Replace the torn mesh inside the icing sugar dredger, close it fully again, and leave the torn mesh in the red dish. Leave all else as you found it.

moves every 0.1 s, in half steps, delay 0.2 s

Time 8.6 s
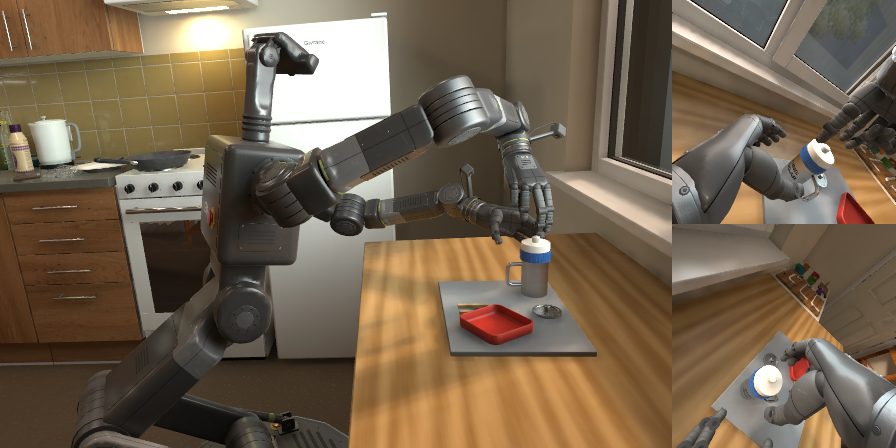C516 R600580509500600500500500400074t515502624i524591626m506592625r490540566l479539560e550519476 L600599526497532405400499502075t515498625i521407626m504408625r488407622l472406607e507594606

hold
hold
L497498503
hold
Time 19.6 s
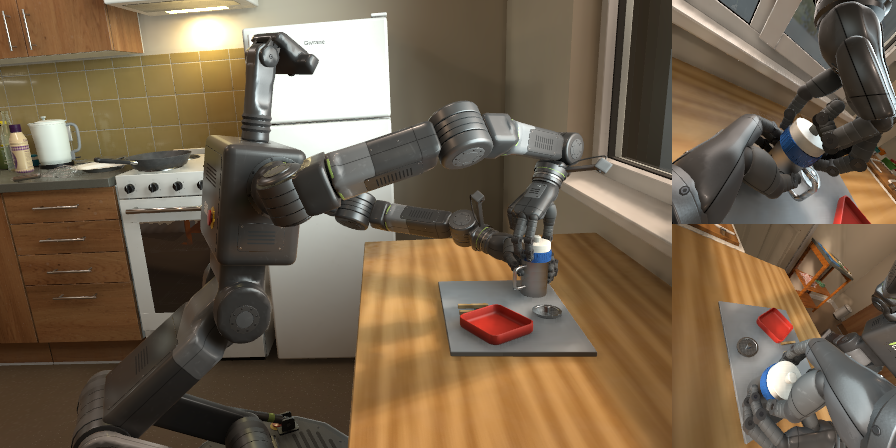C516 R600594508500600501442500419052t516513624i524580625m506580625r490541556l478542551e554526486 L601606508498531405400500502044t517484624i521425625m505425625r488425621l472430610e510588596

R497494500497388500500e480472443
R497494500499390501500e485496426
R497494500500390500500e483510410
R500494500500388500500e480526399
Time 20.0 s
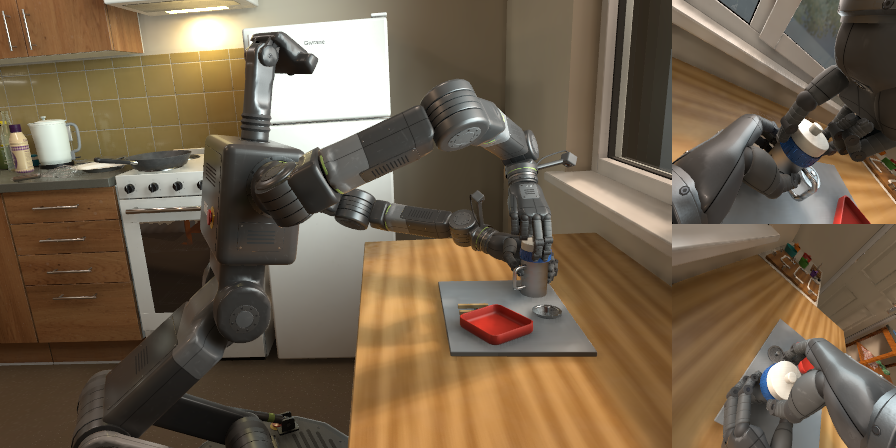C516 R600594508500600500509500400052t516513624i524580625m506580625r490543556l478542551e550520474 L601606508498530405400500502044t516484624i521426625m505425625r488425621l472430610e511588596

R499494501499388499500e474538393
R499494501500388497500
R499494501501388499500
R499492501500388500500
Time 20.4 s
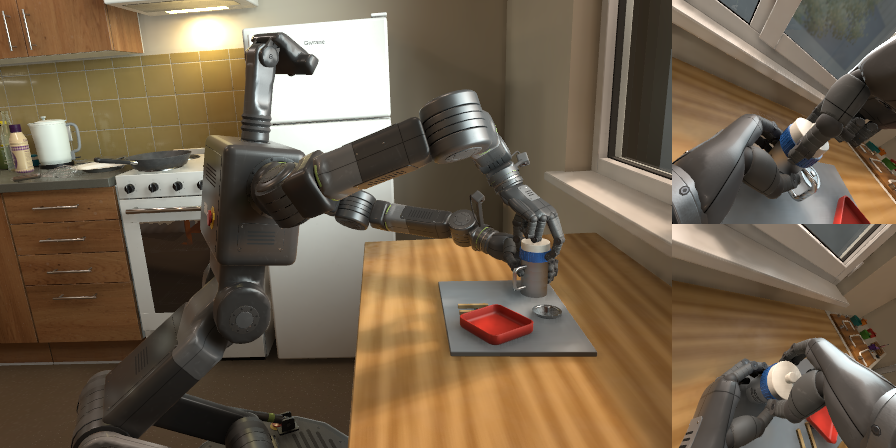C516 R600594508499600500584501446052t516513624i524580625m506580625r490543556l478542551e544526453 L601606508499531405400500502044t516484624i521426625m505425625r488425622l472430610e511588596

R499492501501392499500
R500494500501398499500
R500492500501412499500
R500492500501426499500
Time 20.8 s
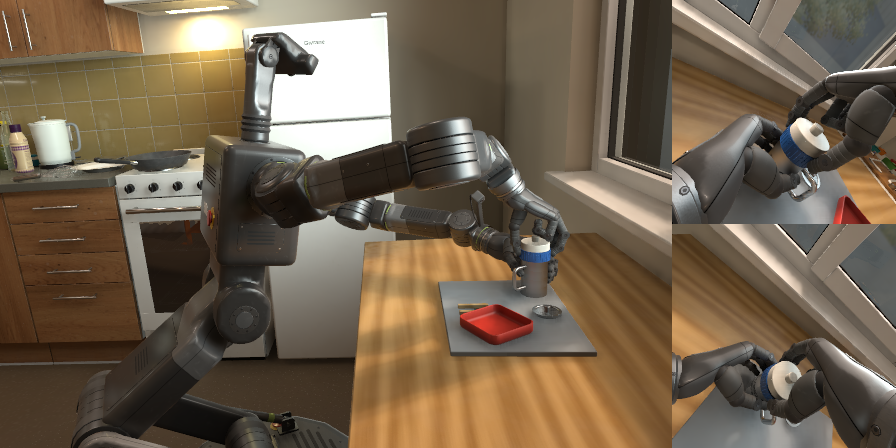C516 R600594508499600499599501511052t515513624i524581625m506580625r490543556l478542551e535534437 L601606508498531405400500502044t515485624i521426625m505425625r488425622l472430610e511588596

R500492500504450498500
R500492500504478498500
hold
hold
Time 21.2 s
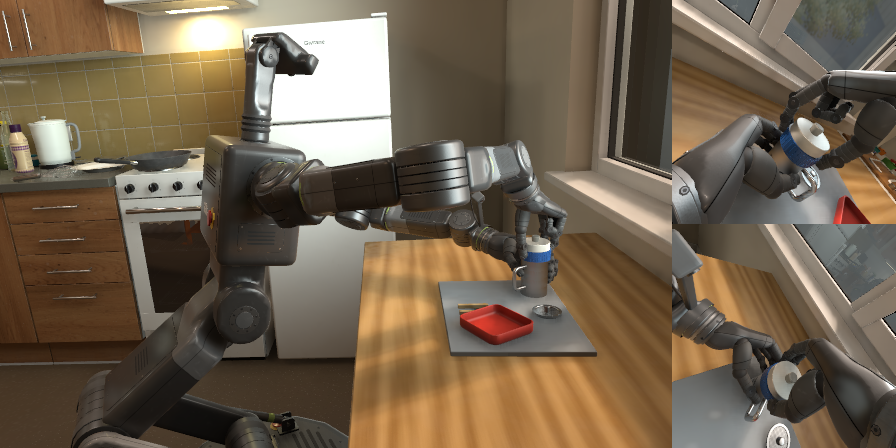C516 R600594508500600500584500554052t515513624i524580625m506580625r490543556l478542551e532537432 L601606508498531405400500502044t515484624i521426625m505425625r488425622l472430610e511588596

R497498500500500500500
hold
hold
R499496501
R499498501
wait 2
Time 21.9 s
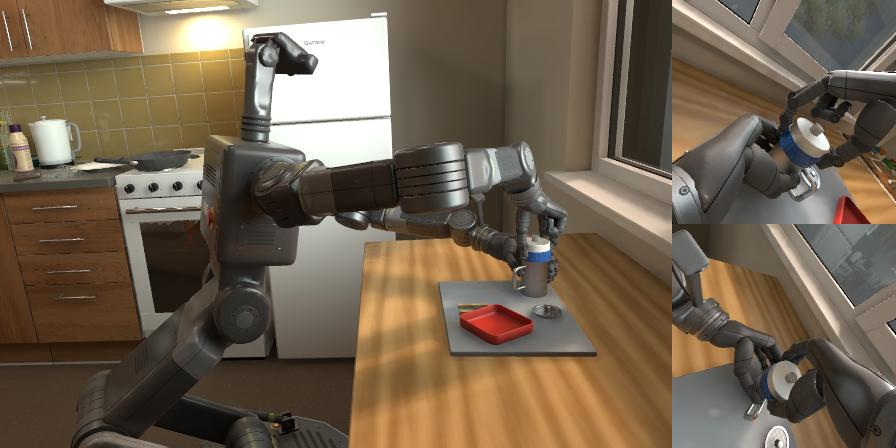C516 R600594508499600500584500554052t515513624i524580625m506580625r490543556l478542551e532537433 L601606508498531405400500502044t515484624i521426625m505425625r488425622l472430610e511588596

hold
R497494500500502500500t500529494i498485498m500485497
R499492499501506499500t500513499i499493500m500493499
R500492500501510499500t500499500i500501500m500499500
R500492500500514497500m500501500
R499494501499532499500t500499500i500501500m500502500
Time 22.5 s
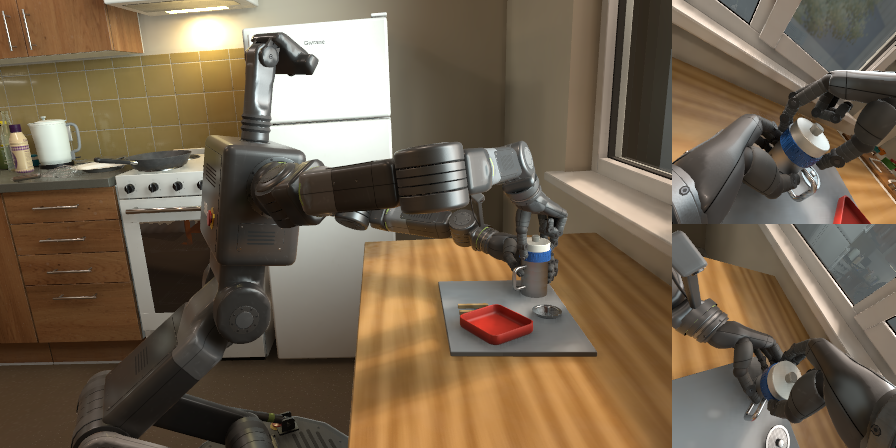C516 R600594508500600500586500551055t515512624i524581626m506581626r490543556l478542551e532537433 L601606508498531405400500502044t515484624i521426625m505425625r488425622l472430610e511588596

R496498502500552500500t500499500i500502500m500502500
R496498502500578500500t501497500i500504500m500504500e528492532
R497500503500598500500t501493500i500507500m500507500r500498504l500498504
R500498503500608500500t500495500m500504500l500499503
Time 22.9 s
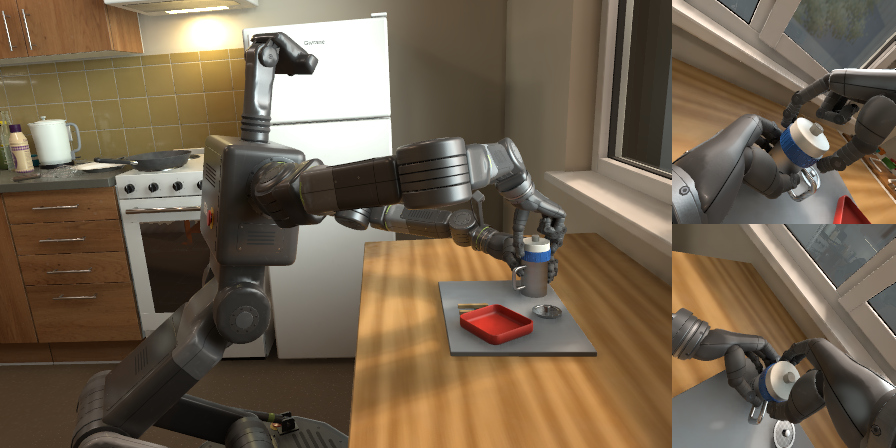C516 R600593508500600500600500509062t515508624i524585626m506585626r490543556l478542551e535536436 L601606508498531405400500502044t515484624i521426625m505425625r488425622l472430610e511588596

R499498501500612500500i500502500r500498507l501498505
R497498500499612501500r500500504l501500503e551476595
R496500502499612501500t500501500r500500502l500500503e546474600
R496500502499612501500r500500502l500500502
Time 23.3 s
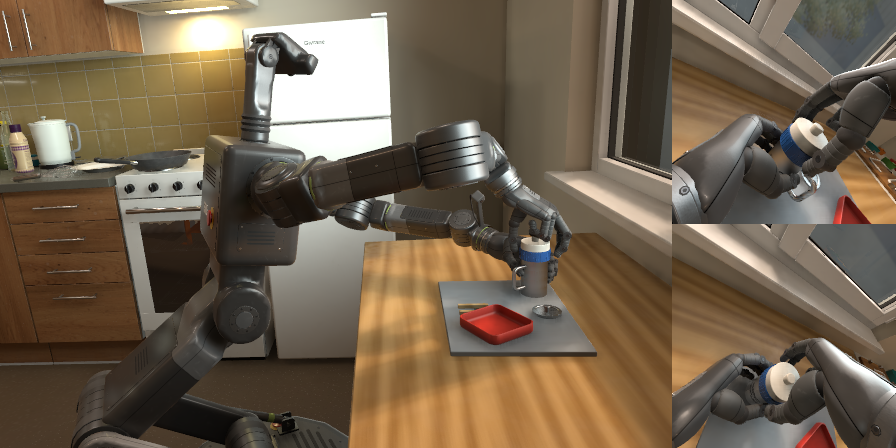C516 R600594508500600501576501435069t515504624i524589626m506588626r490541562l478540556e545531451 L601606508498530405400500502044t515484624i521426625m505425625r488425622l472430610e511588596

R497498500499612501500r500500502
R497500500499612501500r500500502e530504588
R497500503499610501500r500500502l501500501e521498583
R497498503500610500500e515502572
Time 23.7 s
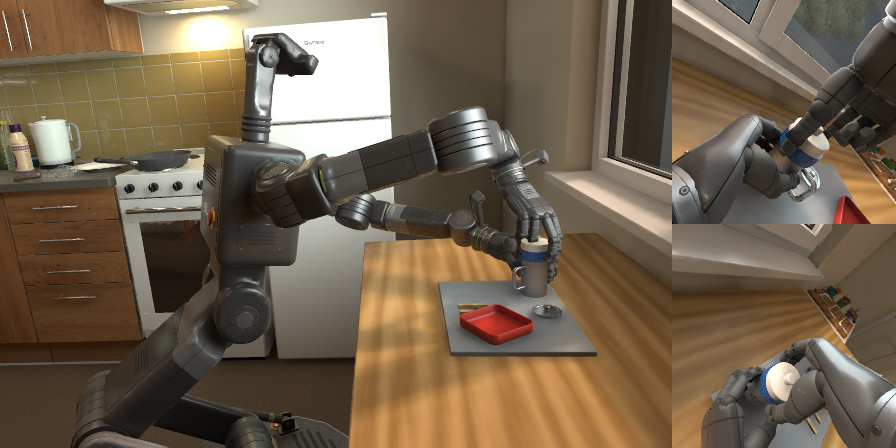C516 R600594508500600500506500400068t515505624i524589626m506588626r490541565l478540558e552530470 L601606508498531405400500502044t515484624i521426625m505425625r488425622l472430610e511588596

R499498501500608500500
R499496499499610499500l500499501e513518553 Lt502453482i499528491
R497498500500610500500e507508548
R497496500500612500500e503504538
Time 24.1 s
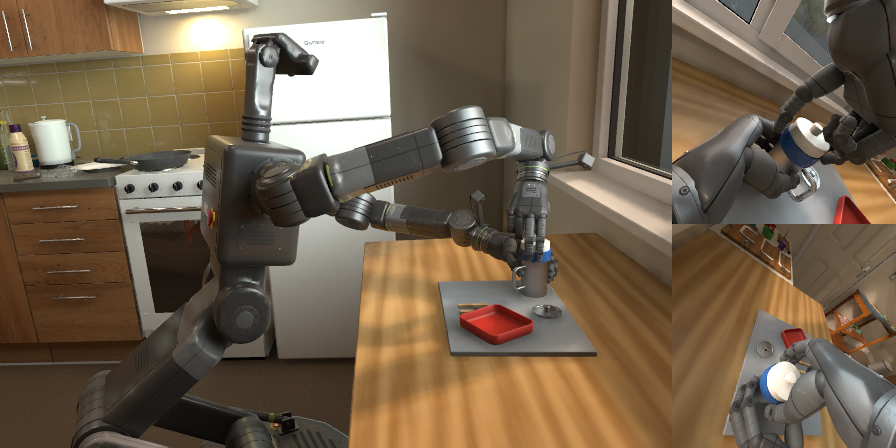C516 R600594508500600500441500419068t515505624i524589626m506588626r490541566l479539559e555532482 L601606508498531405400500502044t515484624i521426625m505425625r488425622l472430610e511588596

R499498501501610499500
R499498501501608499500
R497500500500610500500
R497498500500610500500
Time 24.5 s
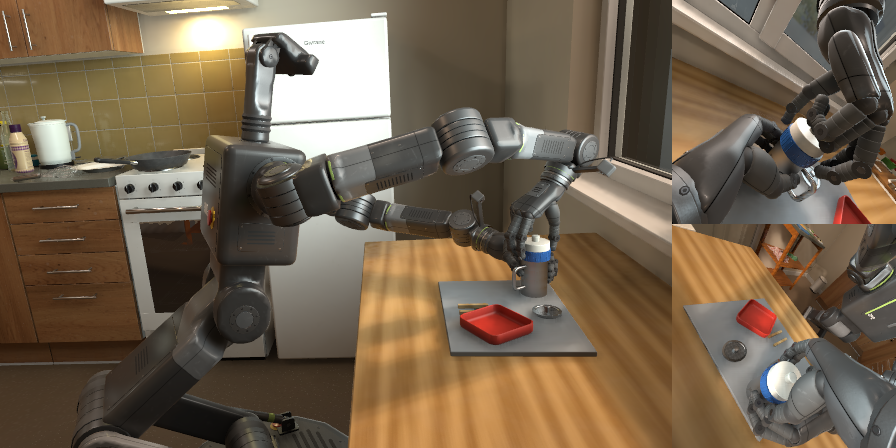C516 R600594508500600500401500486068t515505624i524589626m506588626r490541566l478539560e556534485 L601606508498531405400500502044t515484624i521426625m505425625r488425622l472430610e511588596

R497498500500606500500
R497496500501592499500e481506409
R496496502503570500500
R497498500503538500500
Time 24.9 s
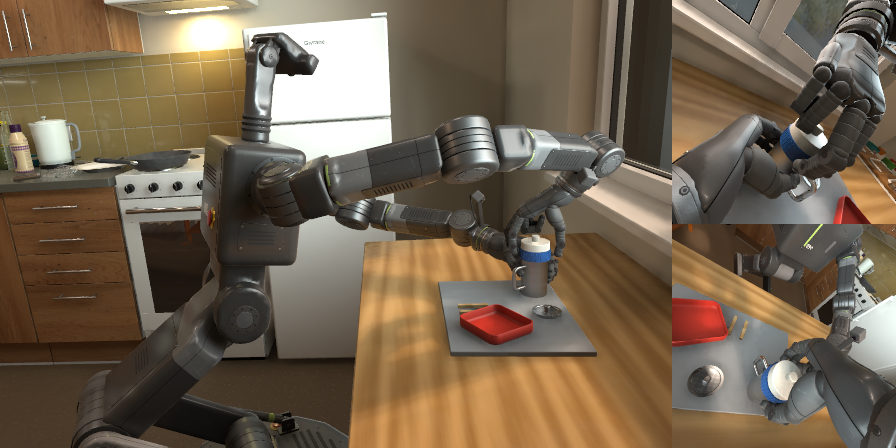C516 R600594508500600499417500556068t515505624i524589626m506588626r490541566l478539560e553535469 L601606508498531405400500502044t515484624i521426625m505425625r488425622l472430610e511588596

hold
R497496503
hold
hold
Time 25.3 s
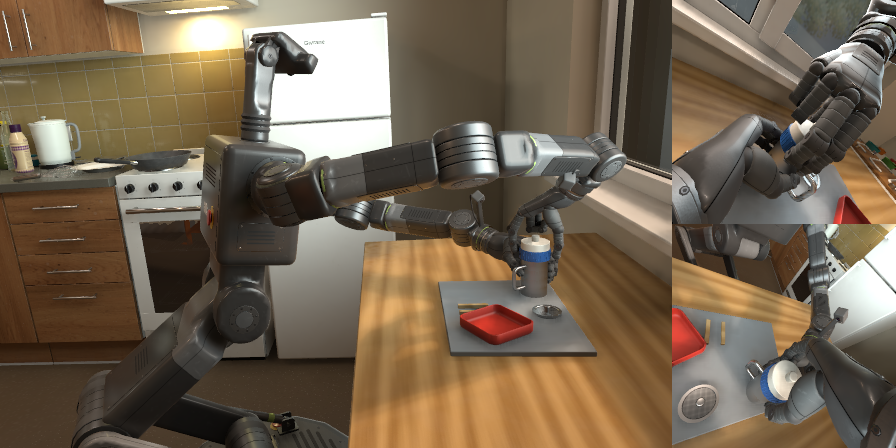C516 R600594508500600501428499569068t515505624i524589626m506588626r490541566l478539560e552535463 L601606508498531405400500502044t515484624i521426625m505425625r488425622l472430610e510588596

R497498500499498499500t500505500i500497500m500495500
R497498500499494499500
R497498500500492500500i500497500m500495500
R497498500500494500500t500504500i500496500m500494500
R499498501500494500500t500504500
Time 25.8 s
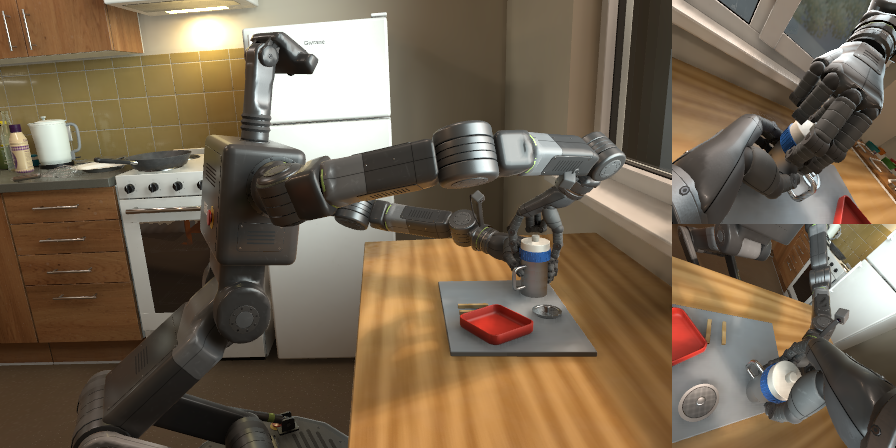C516 R600594508500600500426500567061t515509625i524586626m506584626r490541566l478539560e552535464 L601606508498531405400500502044t515484624i521426625m505425625r488425622l472430610e510588596

R499498501500488500500t500504500i500496500m500500499
R497498500500470500500t499499500i500495500
R497496500499448499500t499504500i499498500m500496499
R499496501499422499500t500517498i499493499m500489498r500500498l501501498
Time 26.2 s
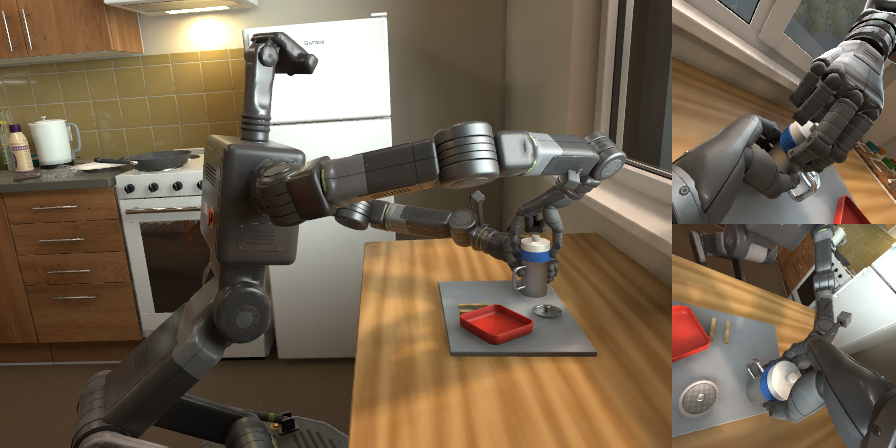C516 R600594508500600501421500561056t516512625i524583626m506583626r490541566l478539560e553536467 L601606508498531405400500502044t515484624i521426625m505425625r488425622l472430610e510588596

R499498501497402500500t501529494i499487498m500484496r500500497e517504590
R496498502499394501500t502531493i499485498m500483496r500500497l501500497e510484589
R497496500500394500500t501532493i499484498m500481496r500500497l501500497
R497494500500392500500r500500497e494466541
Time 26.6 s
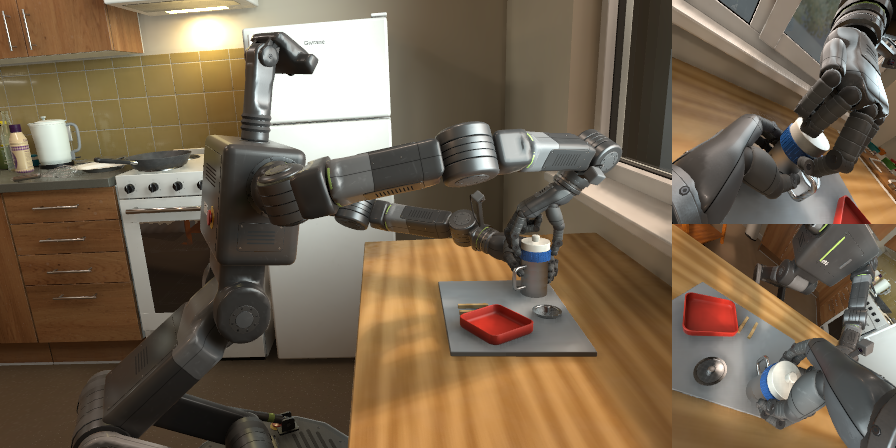C516 R600594508500600500400500507052t516514624i524581625m506581625r490541564l479540558e556535483 L601606508498530405400500502044t515484624i521426625m505425625r488425622l472430610e511588596

R497496500499392499500t501532492r500500497l500500498
R497496500499390499500r500500497l500500498
R497496500499390501500
R499496499499392501500r500501497l500501498
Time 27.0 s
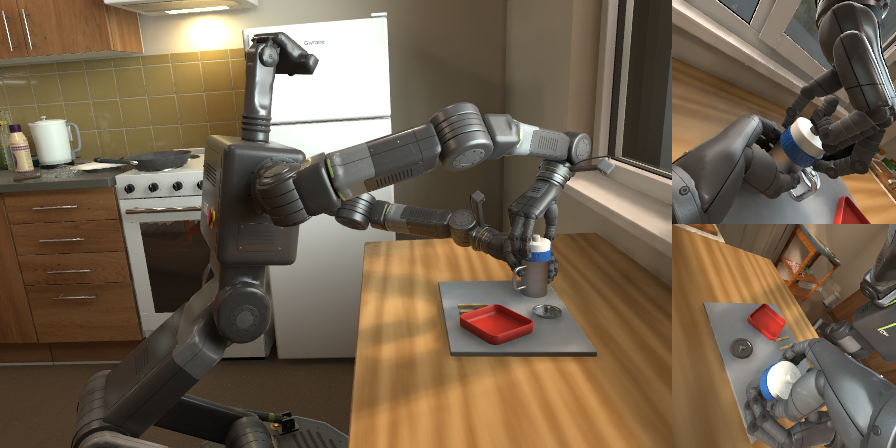C516 R600594508500600500424501435052t516513625i524580625m505580625r490540560l479540555e554527487 L601606508498530405400500502044t515484624i521426625m505425625r488425622l472430610e511588596

R499496499500392500500
R497496500500390500500e481474441
R497496500500390500500m500483496r500501499l500501499e483496421 Lt503453482r500508498
R499496501500390500500e483516407
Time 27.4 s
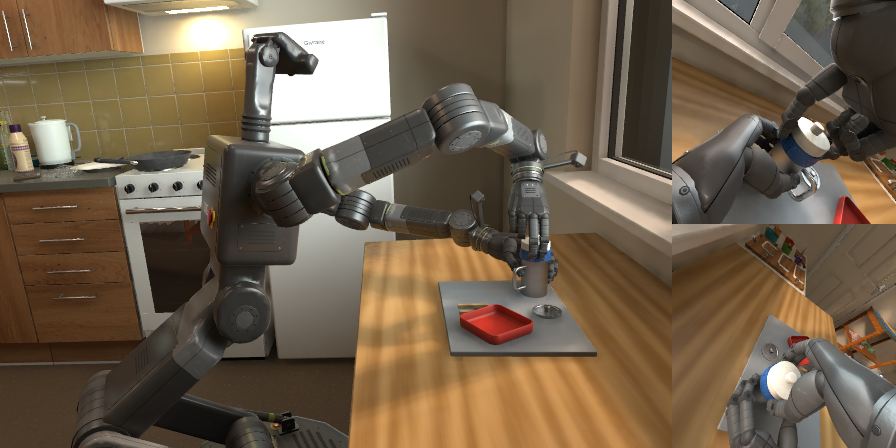C516 R600594508500600500493500400052t516513624i524580625m506580625r490541557l479541552e550520478 L601606508498530405400500502044t515484624i521426625m505425625r488425622l472430610e511588596

R499496501500390500500e480530399
R499496501500390500500r499501499l500501499e474542393
R499496501501390499500
R499496499501388499500
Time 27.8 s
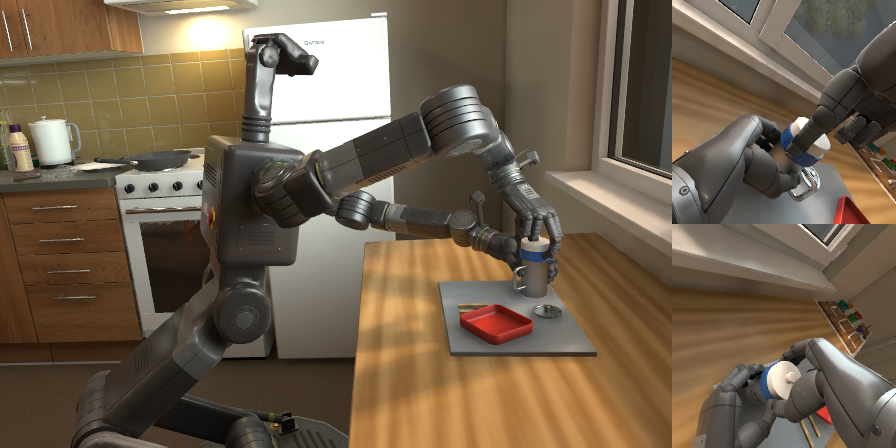C516 R600594508499600500573501431052t516513624i524580626m505580626r490542556l478542551e546525458 L601606508498531405400500502044t516484624i521426625m505425625r488425621l472430610e511588596

R497496500501392499500
R499496501501396499500
R499496501500398500500e457530438
R500494500500410500500
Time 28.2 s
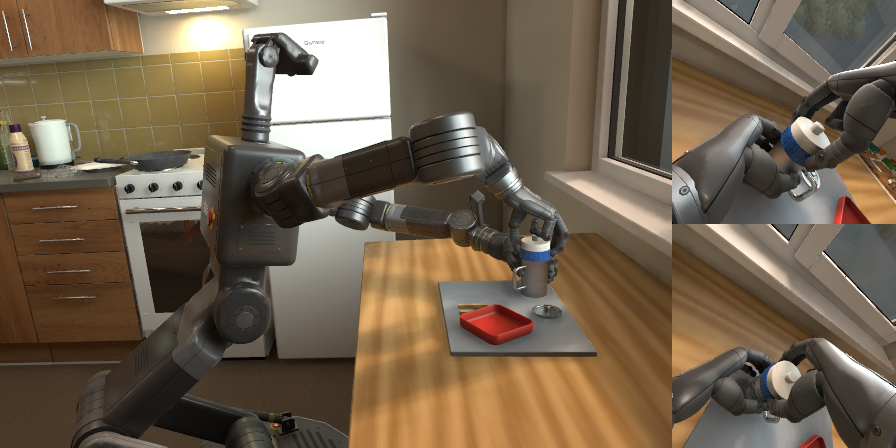C516 R600594508500600500600500502052t516513624i524580626m505580626r490543556l478542551e537533439 L601606508499531405400500502044t516484624i521426625m505425625r488425621l472430610e511588596

R500494500503428500500
R500496500503454500500
R500494500503478500500
hold
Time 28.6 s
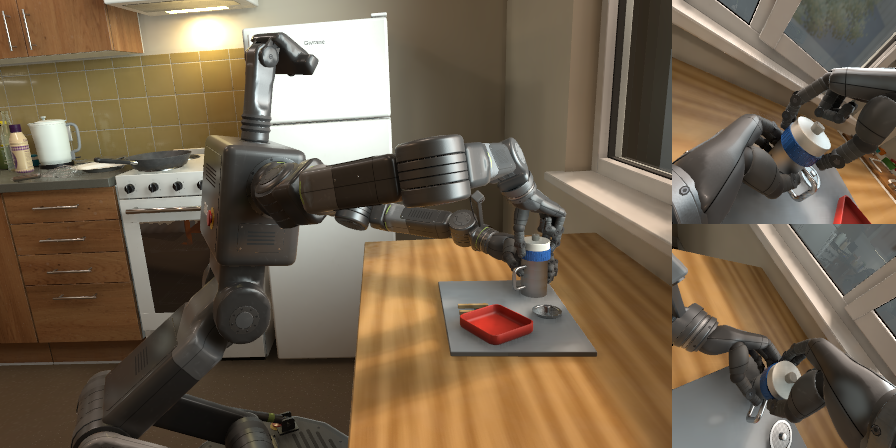C516 R600593508500600499587500550052t516513624i524581626m505580626r490543556l478542551e532537433 L601606508498531405400500502044t516484624i521426625m505425625r488425621l472430610e511588596

hold
R497498500500500500500
hold
hold
R499496501
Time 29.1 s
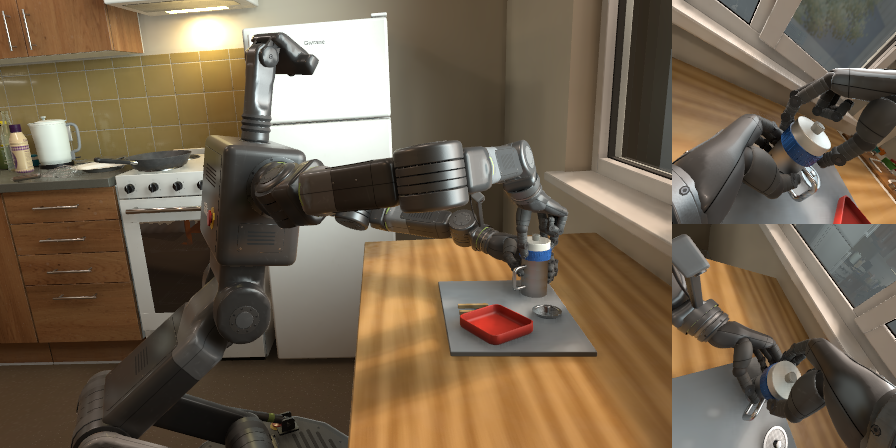C516 R600593508500600500584500555052t516513624i524580626m505580626r490543556l478542551e532537432 L601606508498531405400500502044t516484624i521426625m505425625r488425621l472430610e511588596

hold
R497498500t499532492
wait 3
R499496501500504500500t500520497i499491499m501489498
R499496501500508500500t500503500i500498500m500498500
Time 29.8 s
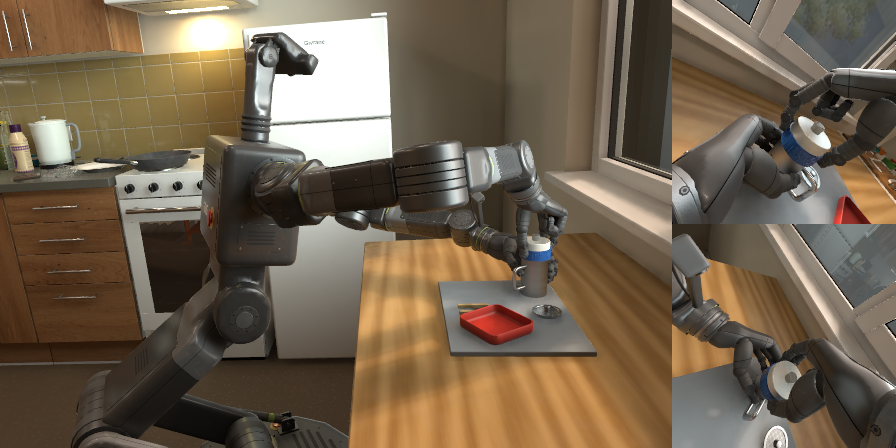C516 R600593508500600500584500555052t515514624i524580626m505580626r490543556l478542551e532537432 L601606508498531405400500502044t516484624i521426625m505425625r488425621l472430610e511588596

R499496501500510500500t500499500i500501500m500501500
R499496501500514500500t500499500i500502500m499501500
R497496500500530500500t501499500i500502500m499502500
R497496500500552500500t501499500i500503500m500502500
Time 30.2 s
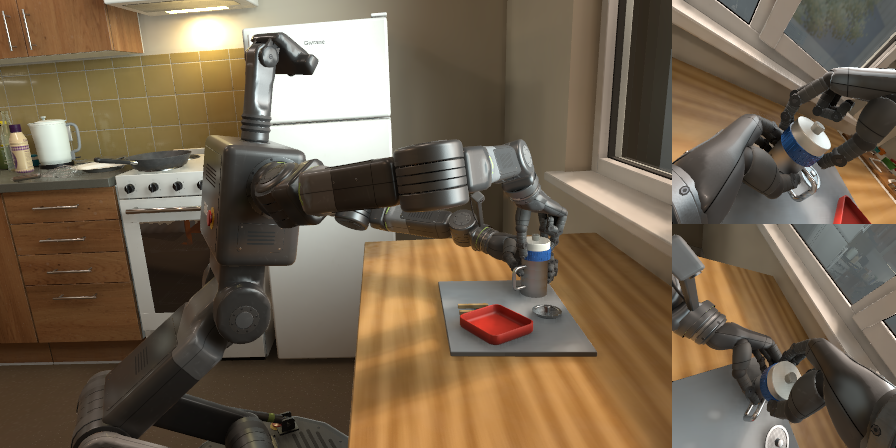C516 R600593508500600500587500550056t515511624i525582626m506582626r490543556l478542551e532536433 L601606508498531405400500502044t516484624i521426625m505425625r488425621l472430610e511588596

R499498501500578500500t501493500i499507500m500506500r500499502l500499502e526490530
R497498503500600500500t500493500m501506500r500499504
R497498503499610499500t500496500i499503500m501504500r501497505l501498505 Lt502453482m500517494r501507499
R500496503499610499500i500499500r500499506l502497504
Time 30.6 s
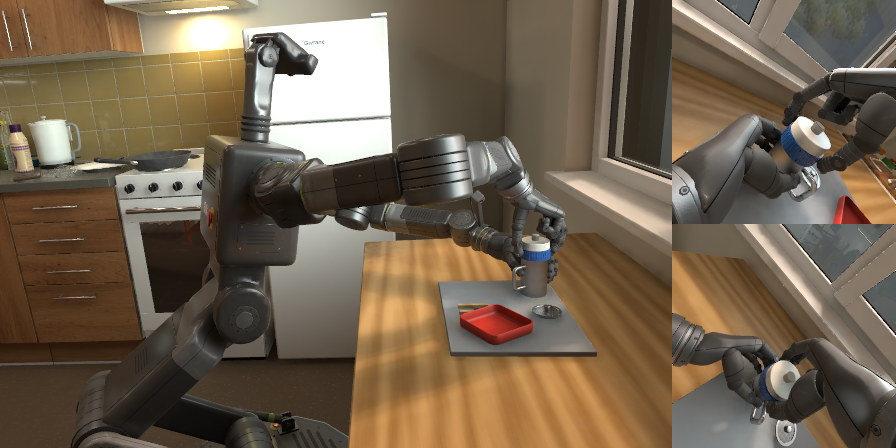C516 R600593508499600501600501499068t516505625i524589626m505588626r490542558l478541552e537534439 L601606508498531405400501502044t516484624i521426625m505425625r488425621l472430610e510588596

R499498501500612500500t500501500i500499500r500500504l501499505
R499498501499612501500r500501503l500499504e546478598
R497498503499610501500m500500499r500500502l500500502e539480599
R497498503499612501500r500500502l500500501
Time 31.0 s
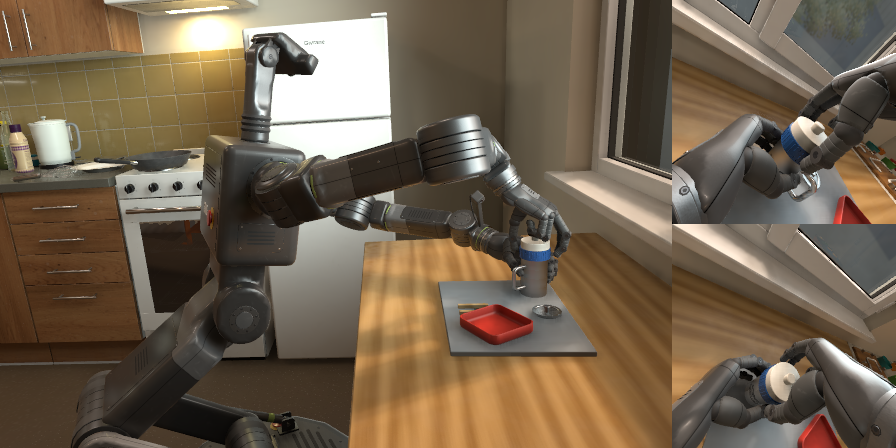C516 R600593508500600501569501428069t515505625i524588626m506589626r490541564l479539558e547529456 L601606508498531405400500502044t516484624i521426625m505425625r488425621l472430610e510588596

R496500502499612501500
R497498500500612500500r500500501e525514576
R497498500500610500500e517502573
R499496501500610500500
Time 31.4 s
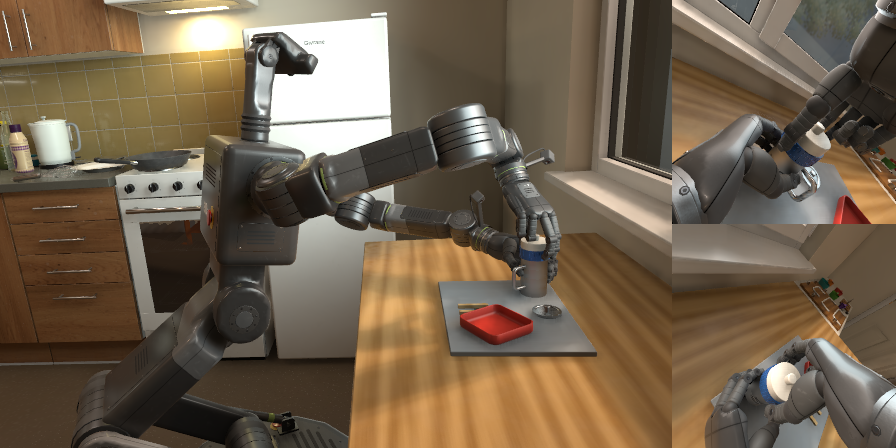C516 R600593508500600500507500400068t515505625i524588626m506589625r490541566l478539559e553530474 L601606508498530405400500502044t516484624i521426625m505425625r488425621l472430610e511588596

R499496501500610500500e512512558
R497500500500610500500e509510549
R499496501499610499500e503506538
R497496500500610500500
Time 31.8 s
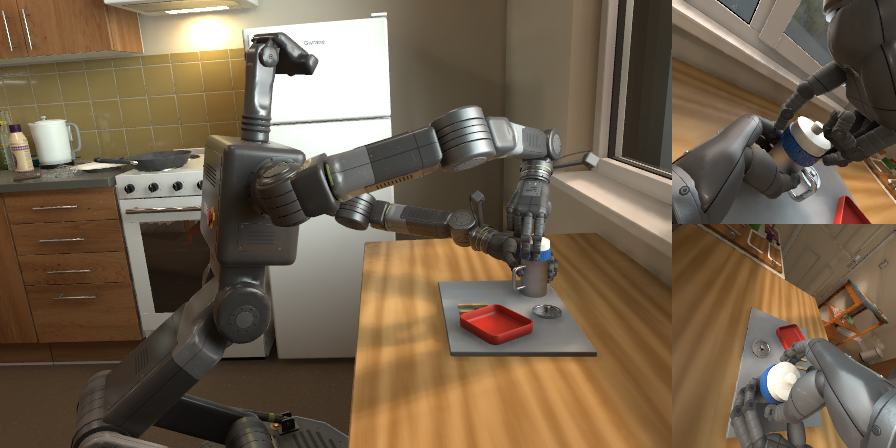C516 R600594508500600500426500433068t515505625i524588626m506589625r490540566l478539559e555531485 L601606508498530405400500502044t516484624i521426625m505425625r488425621l472430610e511588596

R497498500501610499500
R497500500501610499500
R497498500501610499500
R497498500501606501500e484510411
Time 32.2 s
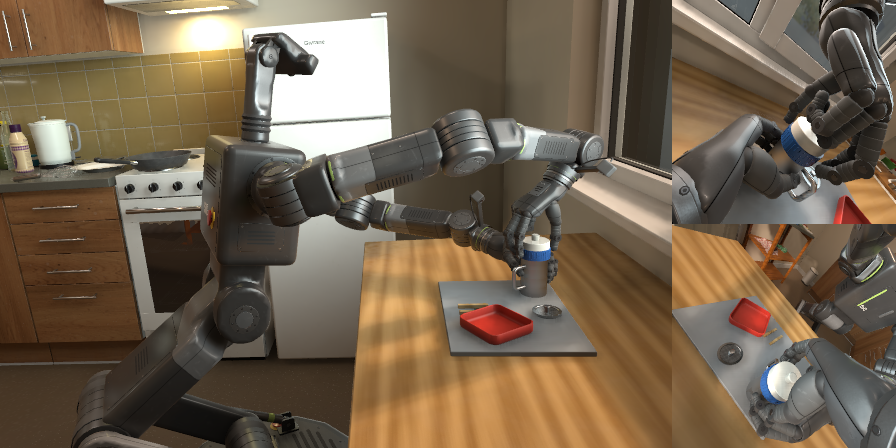C516 R600594508500600500400501506068t515505625i524588626m506589625r490540566l478539559e556535482 L601606508498530405400500502044t516484624i521426625m505425625r488425621l472430610e511588596

R497498500501590501500
R497498500501568499500
R497496503501538499500
hold
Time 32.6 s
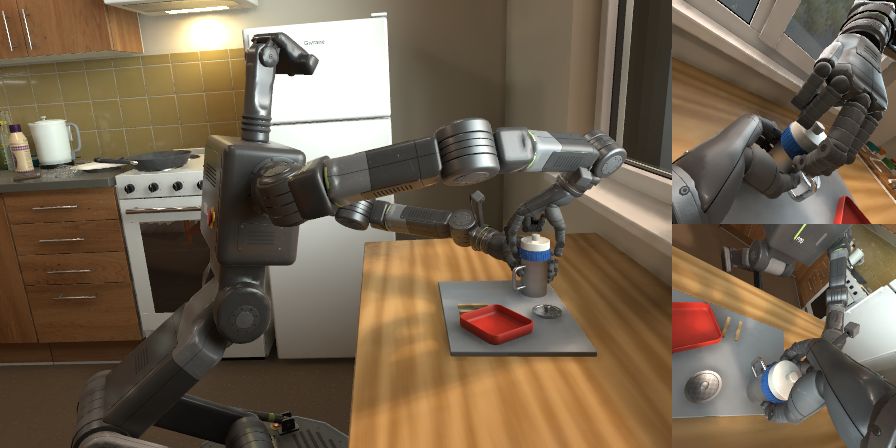C516 R600594508499600500421500561068t515505625i524588626m506589625r490540566l478539559e552535466 L601606508498531405400500502044t516484624i521426625m505425625r488425621l472430610e511588596

R497498503500502500500
hold
hold
R497496500500496500500t500504500i500496500m500495500
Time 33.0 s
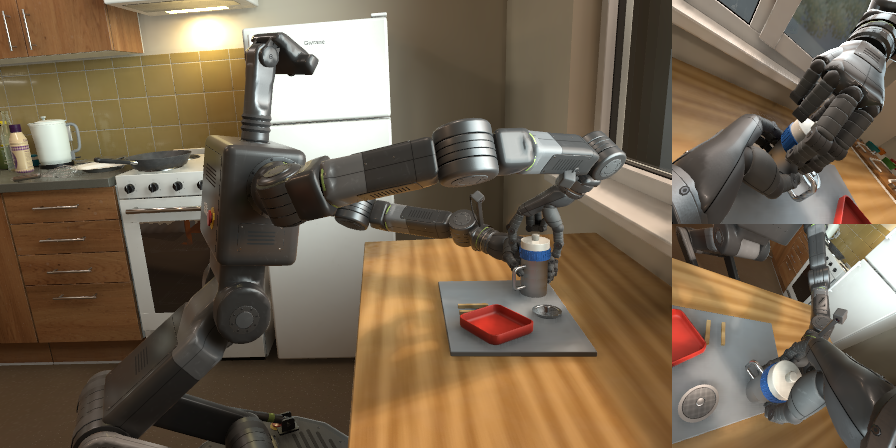C516 R600594508500600500428500569068t515505625i524588626m506589625r490540566l478539559e552534464 L601606508498531405400500502044t516484624i521426625m505425625r488425621l472430610e511588596

R497496500500494500500
R497498500500494500500t500504500i500496500m500495500
R497498500500494500500t499504500i500496500m500495500
R499498501500492500500t499504500i500496500m500495500
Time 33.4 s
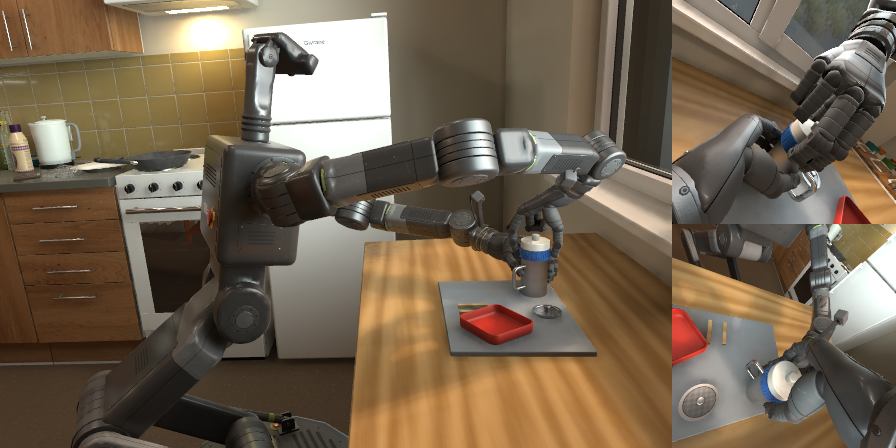C516 R600594508500600500426500567060t516509625i524585626m506584625r490540566l478539559e552535464 L601606508498531405400500502044t516484624i521426625m505425625r488425621l472430610e511588596

R499498501500488500500t500504500i500495500m500501500
R497498500499470499500t500499500i500501500
R497498500499448499500t500510499i499495499m500494499r500500499
R499498501500422500500t501522497i499489499m500487498r500500497l501500497
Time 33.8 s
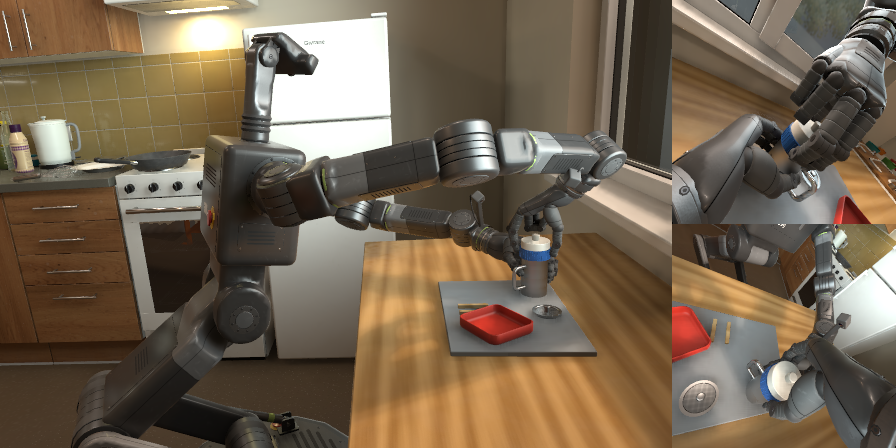C516 R600594508500600500416500554057t515511625i524583626m506584625r490540566l478539559e553535468 L601606508498531405400500502044t516484624i521426625m505425625r488425621l472430610e511588596

R499496501500402500500t502532493i499484498m500483496
R497496503500394500500t501530493i499484498r500500497e508486585
R496496502499394499500t501532492i499482497m500482496r500500497l501501498e501464569
R496494502499392499500l501501498
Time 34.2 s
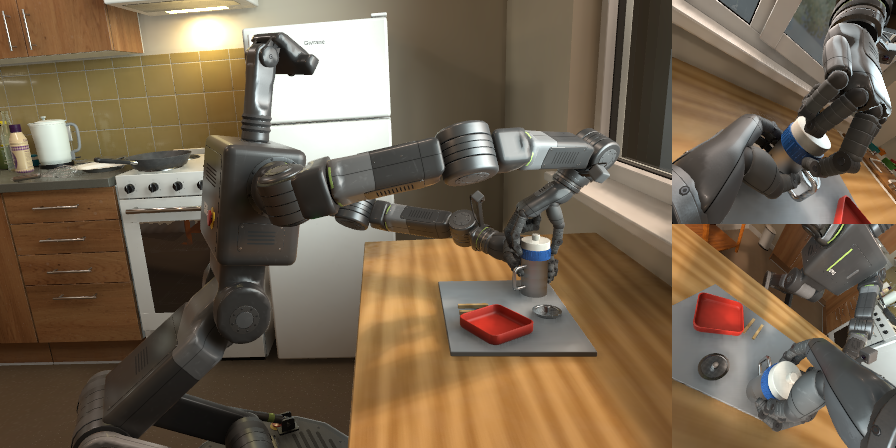C516 R600594508500600501400500498052t516514624i524581625m506582625r490540563l479539557e556536483 L601606508498530405400500502044t516484624i521426625m505425625r488425621l472430610e511588596

R497494500497390500500r500500497l500500498
R497494500499390501500i499484498m500483496l500500498
R497494500500390500500r500501497l500500498
R496494499500388500500e481450474
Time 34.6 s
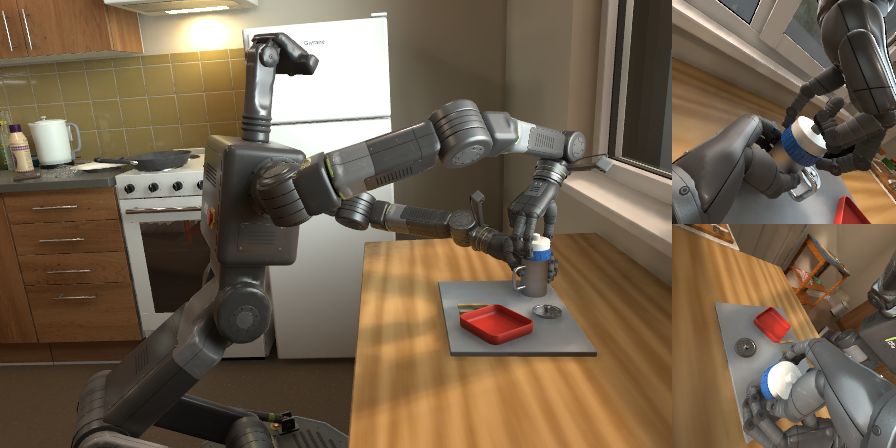C516 R600594508500600500438500422052t516513624i524580625m506581625r490540559l479540553e554527487 L601606508498530405400500502044t516484624i521426625m505425625r488425621l472430610e511588596

R496496499499390499500r500501498l500501498e482462458
R497494500497392500500
R497494500499390501500e485500420
R497496500500392500500m499484496r499501499l500501499e484518406
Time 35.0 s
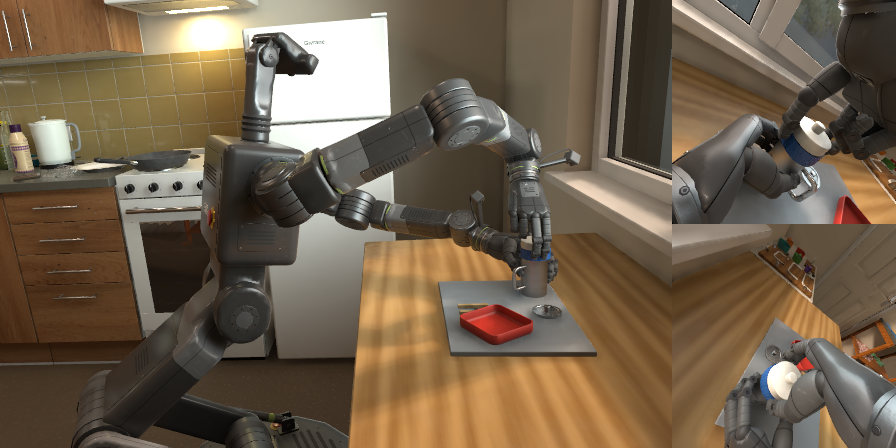C516 R600593508500600500513500401052t516513624i524580625m507580625r490541557l479541551e550519478 L601606508498531405400500502044t516484624i521426625m505425625r488425621l472430610e511588596

R497496500500390500500e479534390
R497494500500392500500e475544395
R499494499500390500500
R499494499501390499500
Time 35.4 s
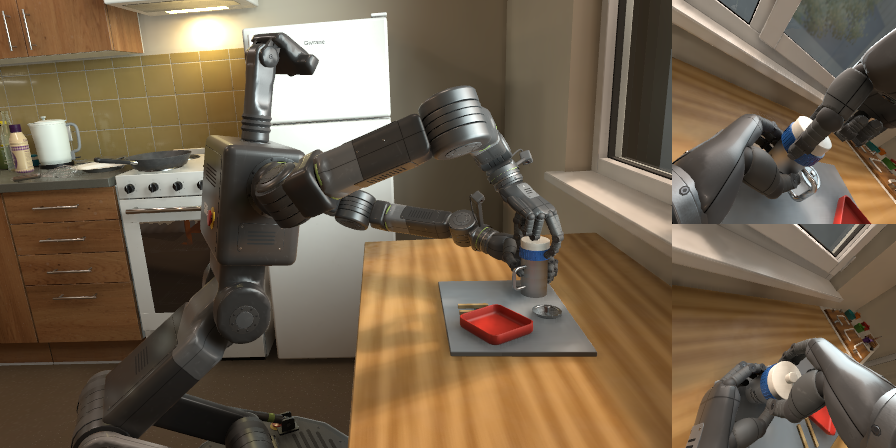C516 R600593508499600500573500432052t517513624i524580626m506581625r490542556l478542551e546525458 L600606508498531405400500502044t516484624i521426625m505425625r488425621l472430610e511588596

R499494499501390499500
R499494499501394499500e451534421
R499494499500400500500
R500494500503412500500
